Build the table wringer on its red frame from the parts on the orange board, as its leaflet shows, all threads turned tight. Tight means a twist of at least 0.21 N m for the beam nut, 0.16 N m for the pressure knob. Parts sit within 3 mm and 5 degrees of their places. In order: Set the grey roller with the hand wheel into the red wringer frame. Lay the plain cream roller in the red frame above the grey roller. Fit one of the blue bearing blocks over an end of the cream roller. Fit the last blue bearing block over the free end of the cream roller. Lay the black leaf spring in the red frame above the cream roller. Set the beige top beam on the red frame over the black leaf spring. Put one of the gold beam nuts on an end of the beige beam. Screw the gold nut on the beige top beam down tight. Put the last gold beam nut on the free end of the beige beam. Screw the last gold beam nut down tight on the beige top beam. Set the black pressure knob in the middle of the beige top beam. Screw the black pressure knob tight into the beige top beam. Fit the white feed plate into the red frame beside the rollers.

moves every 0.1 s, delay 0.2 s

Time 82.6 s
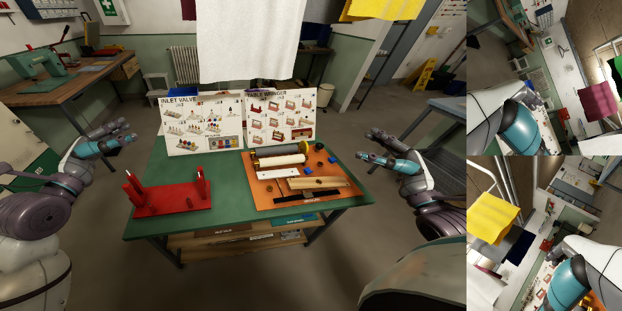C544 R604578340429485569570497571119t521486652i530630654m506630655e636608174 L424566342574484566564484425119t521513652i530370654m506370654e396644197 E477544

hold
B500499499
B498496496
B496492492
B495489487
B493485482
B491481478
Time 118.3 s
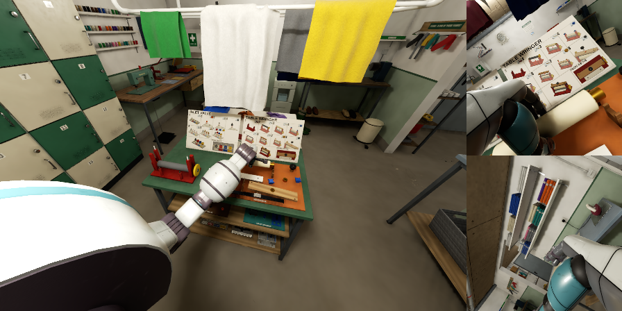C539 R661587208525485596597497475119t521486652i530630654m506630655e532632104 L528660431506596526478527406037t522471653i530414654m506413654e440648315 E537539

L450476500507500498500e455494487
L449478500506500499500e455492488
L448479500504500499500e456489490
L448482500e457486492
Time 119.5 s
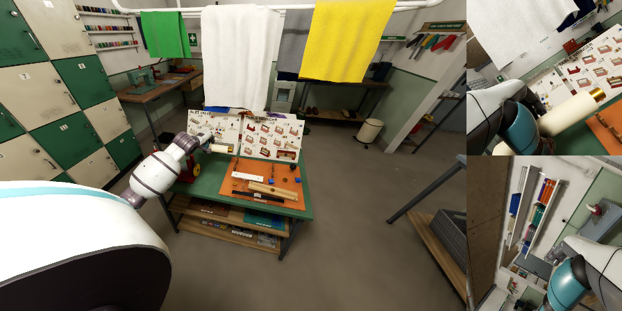C539 R661587208524485596597497475119t521486652i530630654m506630655e532632104 L461635433510591540478542412037t522471653i530414654m506413654e382631300 E537539

L446489501498500500500
L446491501496500501500
L446493502494500502500
L446495503492500502500
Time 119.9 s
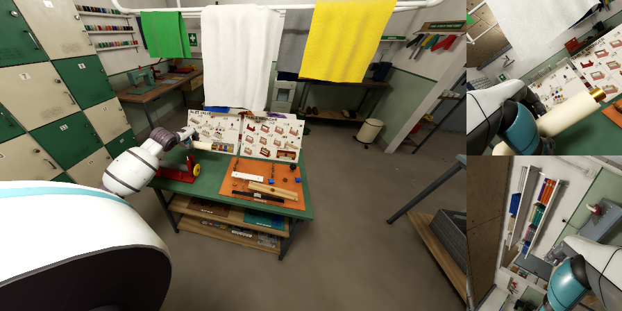C539 R661587208524485596597497475119t521486652i530630654m506630655e532632104 L439630434510592539478540411037t522471653i530414654m506413654e369622294 E537539

L447499503491500502500
L448506503491500503500
L457513502492499503500
L472518501494499502500
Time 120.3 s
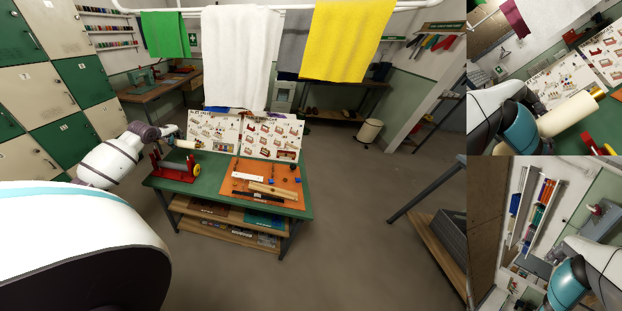C539 R661587208524485596597497475119t521486652i530630654m506630655e532632104 L416630434508596528476529407037t522471653i530414654m506413654e361611293 E537539

L487516500496500501500
L496508500498500501500
hold
hold
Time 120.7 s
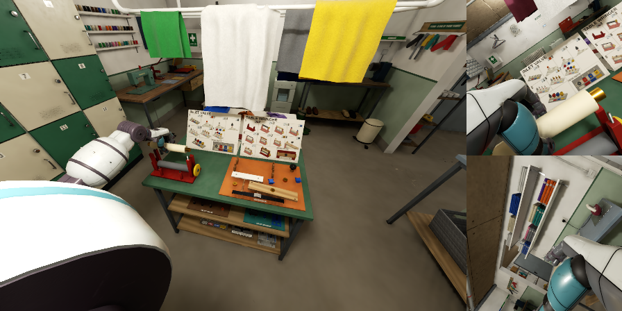C539 R661587208524485596597497475119t521486652i530630654m506630655e532632104 L406637435506598521476521405037t522471653i530414654m506413654e359610293 E537539

hold
hold
L500506500
L500514499500500501500e500501498
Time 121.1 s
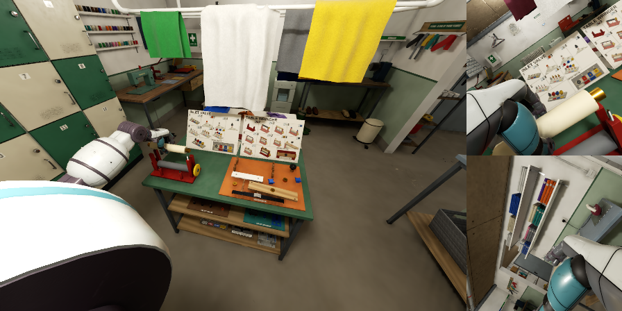C539 R661587208525485596597497475119t521486652i530630654m506630655e532632104 L406638435505598520476521405037t522471653i530414654m506413654e359610293 E537539

L500519499500499501500
L500516499500499501500
L501511499
L502505499
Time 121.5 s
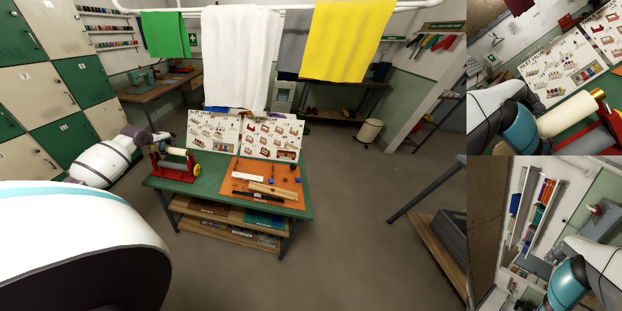C539 R661587208525485596597497475119t521486652i530630654m506630655e532632104 L406644435504598520476520405037t522471653i530414654m506413654e360610293 E537539

L500502499
L498501500
L499500500
L501501499
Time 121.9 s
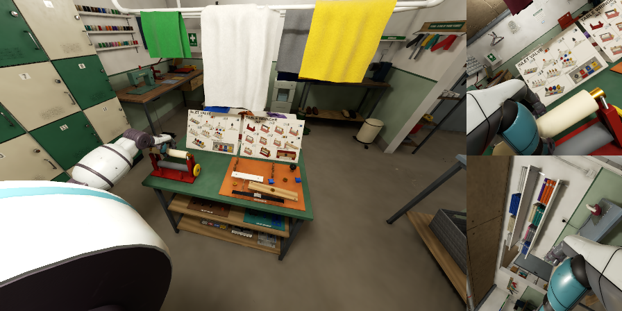C539 R661587208525485596597497475119t521486652i530630654m506630655e532632104 L406647435504598520476520405037t522471653i530414654m506413654e360612292 E537539

L501503499
L500504499
L500502500
hold
